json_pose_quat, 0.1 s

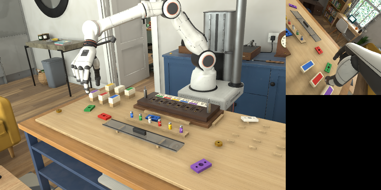R 646 -309 962, -2 0 -100, 93 36 -2, 54, tips 22 15 177, 22 118 178, 9 62 105, -14 57 94, -30 55 84. Base. Camera 1372 619 1358, -71 -60 -37, -62 78 -7
{"arm": {"position": [0.646, -0.309, 0.962], "rotation": [0.011, -0.567, -0.824, 0.005], "gripper": 0.054, "thumb": [0.022, 0.015, 0.177], "index": [0.022, 0.118, 0.178], "middle": [0.009, 0.062, 0.105], "ring": [-0.014, 0.057, 0.094], "little": [-0.030, 0.055, 0.084]}, "base": [0.000, 0.000, 0.000]}

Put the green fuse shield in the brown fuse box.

{"arm": {"position": [0.667, -0.312, 0.926], "rotation": [0.001, -0.560, -0.829, 0.002], "ring": [-0.014, 0.057, 0.095]}}
